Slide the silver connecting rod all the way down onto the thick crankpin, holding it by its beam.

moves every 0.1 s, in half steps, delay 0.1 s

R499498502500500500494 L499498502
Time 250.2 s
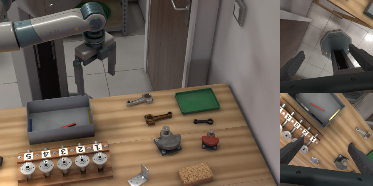C544 R471766539500600500568500573128e389709523 L489729650500600500432500427128e529649724

R500502506502506501500
R503508516501514503494
R506518525505524504500
R509524535506534506494 L499500504
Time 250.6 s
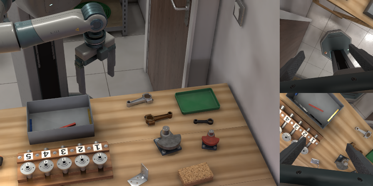C544 R472767540499600501571500570116e389709523 L489729650500600500432500426128e529649724

R512530540508540507500
R513532542510544508494
R515534543511544506500
R515534543511544506494
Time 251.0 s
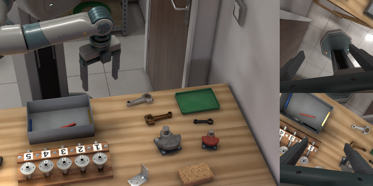C544 R474773548496600508588500548104e395712524 L489729650500600500432500427128e529649724

R515534543511544504500
R515534543511544504494
R515534543512544502500e513516500
R517534542512544502494
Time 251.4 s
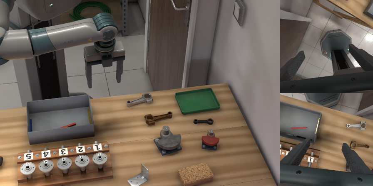C544 R477778554496599514596500527092e397714524 L489729650500600500432500427128e529649724

R517534542513544500500
R518536540513544500494
R518536540513544500500
R521534539513544498494
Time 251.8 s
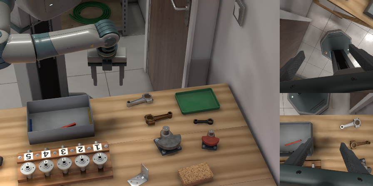C544 R481786562500597523600500497080e398719523 L489729650500600500432500427128e529649724

R521534539511544498500
R521536537511546498494
R522536535512546496500
R522538535512544496494
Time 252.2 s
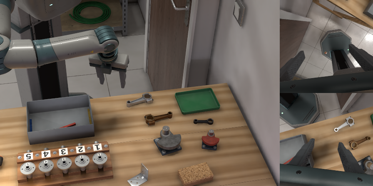C544 R484792568508596528595501470068e398723523 L489729650500600500432500427128e529649724

R523536533511544493500e494526498
R524538534511544493494e494522498
R525538532511544493500
R524540529511544493494
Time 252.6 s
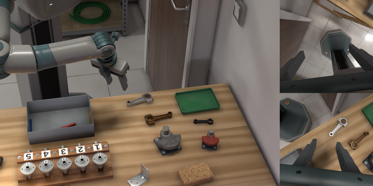C544 R488798573518593531586500449056e397726523 L489729650500600500432500427128e530648724

R525540525510544491500
R526540524510544491500
R524534527507536492500e499558502
R520522528504524493500e499604508
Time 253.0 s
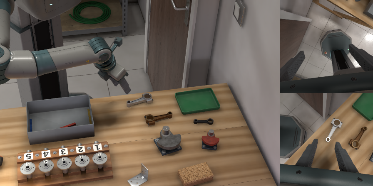C544 R493806577531590529568500427050e396733523 L489729650500600500432500427128e530649724

R514514520504516495500e494642517
R509510505501514496500e488664528
R513508506499510496500e502676545
R516506510500510494500e515692568
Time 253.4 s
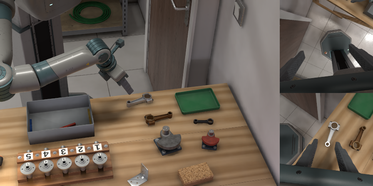C544 R496808580536589528561500421050e395759527 L489729650500600500432500426128e530649724

R509510503501514496500e518700591
R500520494503522497500e509672592
R502526494503526497500e507644591
R506526500503526497500e513616587
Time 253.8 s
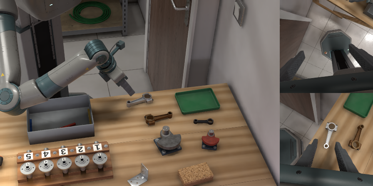C544 R497810580540588526554500416050e397784538 L489729650500600500432500427128e530649724

R509520503501520496500e517590573 L497498501
R507514504501514498500e514556551
Re508528526
hold
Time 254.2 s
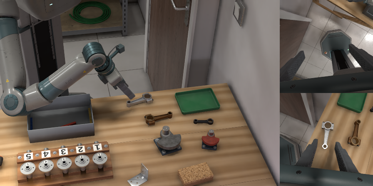C544 R499813579545587522544500410050e398800550 L489729651500600500432500427128e530649724

R499506504
hold
hold
R508524509
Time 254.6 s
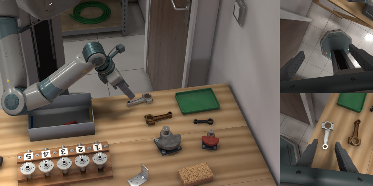C544 R499814579545587521543500410050e398801551 L489730651500600500432500427128e530649724

R519546513
R527568520
R528574524502498501492
R489486494500500500500
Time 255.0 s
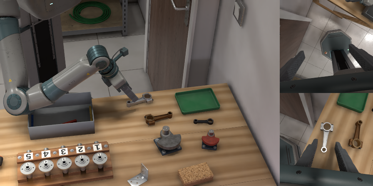C544 R502818580545587521544499410045e399802553 L490730651500600500432500426128e530649724

L494498494
hold
hold
hold
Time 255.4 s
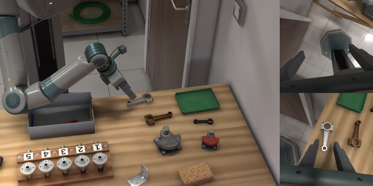C544 R500816580545587520543499410042e399802552 L489729652500600500432500427128e530649723

R501504492
Re499492491
R499502496500500500500
R496504499e496488488
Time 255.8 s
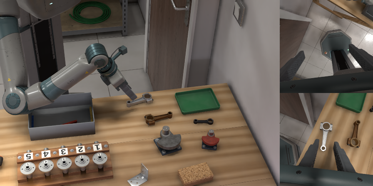C544 R501816579545587521544499410042e399801551 L490730651500600500432500426128e530649723

hold
hold
hold
hold
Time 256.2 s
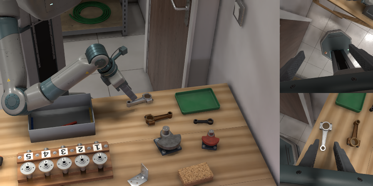C544 R501816579545587520543498410042e398800550 L490729651500600500432500426128e530649723

R498500499
L497496497
R498502499e497496503 L497490497e501492498
R498502499e494492506 L497482497e501484498
Re489488509 L497476497e501476498
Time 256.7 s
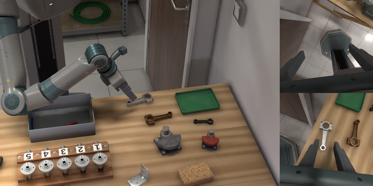C544 R501816579545587520543498410042e398799550 L490729651500600500432500427128e530649724

Re488484511 L496472501e503472497
Re485480512 L495466502e503466497
Re485476512 L496460505e503462497
Re485474514 L499458504e503458497
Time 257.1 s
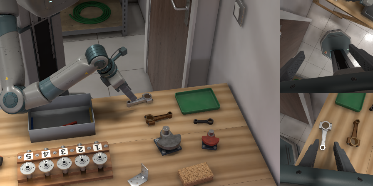C544 R501816578545587521544499410042e396796552 L489723650500600500432500427128e530642724

Re485470514 L499454502e503454497
Re482468515 L500452500e504452495
Re482466515 L497448501e504450495
Re483466518 L497446501e503448497
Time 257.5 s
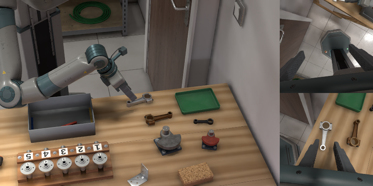C544 R501816578545587521544499410042e393790554 L490715650500600500432500426128e530634724

Re484464516 L497444503e501448496
Re486464516 L497444501e501448496
Re486464516 L497446501e501450496
Re488464517 L497448501e503450497
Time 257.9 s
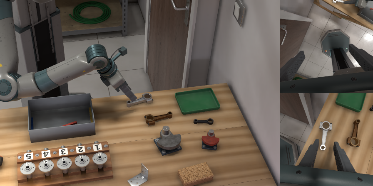C544 R501816578545587521543499410042e391786556 L489707650500600500432500426128e530627724

Re489464515 L497450501e503450497
Re490464516 L497452501e503450497
Re491466514 L499456502e503454497
Re494470513 L499460502e503460497
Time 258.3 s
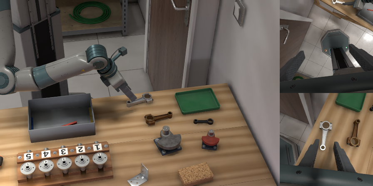C544 R501816578545587521544499410042e388778559 L489697650500600500432500426128e530616724

Re494474511 L497466501e503468497
Re497478508 L497470501e503474497
R499496502e498482506 L497476501e503480497
Re501488504 L497482503e503486497
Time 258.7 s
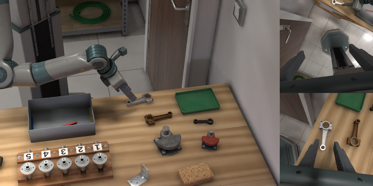C544 R501816578545587521544499410042e387774561 L490691650500600500432500427128e530610724

L497488503e503492497
Le503496499
hold
hold
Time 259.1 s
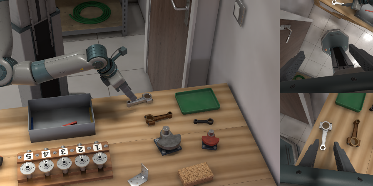C544 R501816578545587520543499410042e387773561 L489690650500600500432500427128e530609724

hold
R503514510
R509530518
R515546524502500501500
R520550522
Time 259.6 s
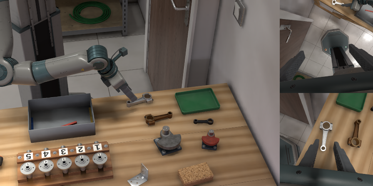C544 R501818580545587521544499410042e387774563 L489689650500600500432500427128e530609724

R522546516
R521540513501500498488
R514530509
R508520507
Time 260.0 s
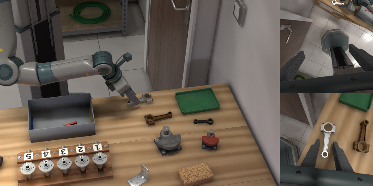C544 R505827583545587521544500410030e390776567 L490689650500600500432500427128e530609724

R503510503
hold
hold
R499498502500500500470
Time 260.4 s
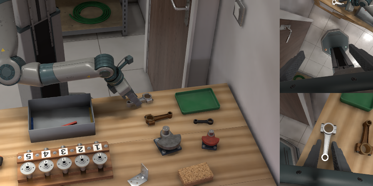C544 R507830583545587522544500410030e391777568 L489689650500600500432500427128e530609724

hold
hold
hold
R498498499
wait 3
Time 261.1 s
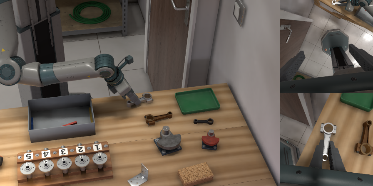C544 R507829583545587522544500410015e391777568 L489689650500600500432500427128e530609724

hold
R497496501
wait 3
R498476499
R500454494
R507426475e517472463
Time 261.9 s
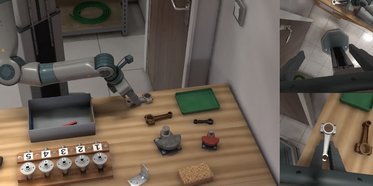C544 R507826583545587522544500410015e391777567 L489689650500600500432500427128e530609724

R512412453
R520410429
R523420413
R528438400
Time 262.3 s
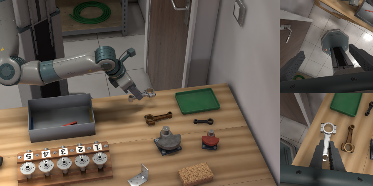C544 R510812573545587522544500410015e396770559 L489689650500600500432500427128e530609724

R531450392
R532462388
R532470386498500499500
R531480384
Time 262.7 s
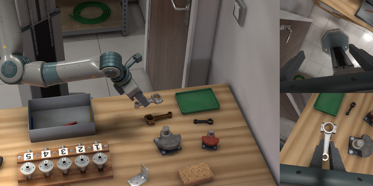C544 R515805553545587522544500410015e402762553 L489689650500600500432500427128e530609724

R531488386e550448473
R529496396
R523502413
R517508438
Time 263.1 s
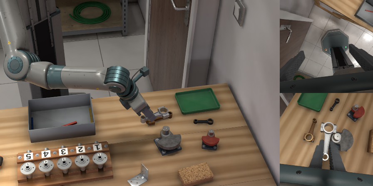C544 R520804537545587522544500410015e408755549 L489689650500600500432500427128e530609724

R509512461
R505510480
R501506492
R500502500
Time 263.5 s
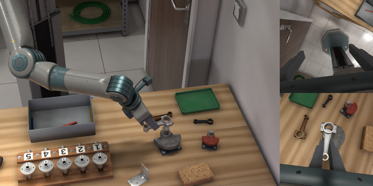C544 R522807529545587522544500410015e413752549 L489689650500600500432500427128e530609724

hold
hold
hold
hold
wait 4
